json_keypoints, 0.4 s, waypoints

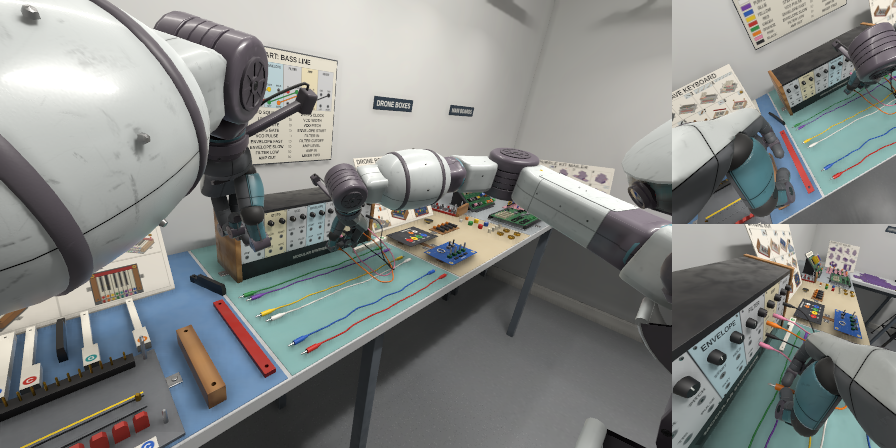R 806 -87 64, 31 15 -94, 7 -99 -14, 0, tips 24 45 133, 27 68 136, 9 56 79. L 617 262 239, -21 -16 -96, -98 6 21, 8, tips 24 -38 133, 26 -79 135, 9 -55 93. Base. Camera 226 441 450, 70 -62 -36, -64 -76 7
{"right": {"points": [768.7, -105.7, 176.7, 805.3, -77.3, 65.5, 806.6, -97.0, 62.7], "thumb": [24.2, 45.4, 133.2], "index": [27.2, 68.1, 136.1], "middle": [8.7, 55.9, 78.7]}, "left": {"points": [642.6, 281.2, 354.6, 603.1, 262.8, 241.9, 630.9, 261.2, 236.0], "thumb": [23.9, -37.8, 132.9], "index": [26.1, -78.7, 135.2], "middle": [8.8, -54.6, 92.8]}, "base": [0.0, 0.0, 0.000]}

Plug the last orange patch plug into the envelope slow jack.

{"right": {"points": [802.7, -104.5, 168.7, 841.6, -77.7, 57.9, 841.8, -97.5, 55.0], "thumb": [25.4, 56.2, 128.1], "index": [29.1, 57.0, 129.7], "middle": [8.6, 55.1, 79.4]}, "left": {"points": [642.3, 281.4, 354.3, 602.8, 262.9, 241.6, 630.5, 261.3, 235.8], "thumb": [23.9, -37.9, 132.9], "index": [25.6, -79.5, 135.4], "middle": [8.8, -54.6, 92.9]}}
